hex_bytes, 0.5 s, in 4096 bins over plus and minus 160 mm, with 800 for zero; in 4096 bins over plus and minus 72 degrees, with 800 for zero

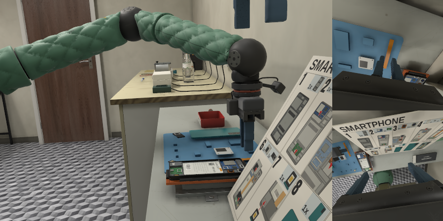R 114 -29 381, 0 100 0, 4 0 -100, 110. L 182 247 685, -1 100 -2, 2 -2 -100, 20. Camera 1147, -1 22 98, 100 6 0

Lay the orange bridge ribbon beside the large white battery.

80480280380080080000080280494B81980C7FED1B
